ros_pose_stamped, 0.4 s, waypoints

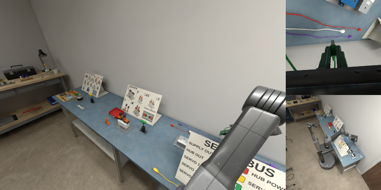R 649 -110 155, 15 65 -74, -46 71 53, 12. Base. Camera -93 51 755, 71 50 -50, 58 -82 0
pose: {position: {x: 0.6487, y: -0.1100, z: 0.1553}, orientation: {x: -0.196, y: 0.913, z: 0.323, w: 0.153}}
gripper: {position: 0.0117}
base: {forward: 0.0000, left: 0.0000, turn_left: 0.000}

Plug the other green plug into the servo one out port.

pose: {position: {x: 0.5893, y: -0.2056, z: 0.1321}, orientation: {x: -0.433, y: 0.825, z: 0.284, w: 0.226}}
gripper: {position: 0.0000}
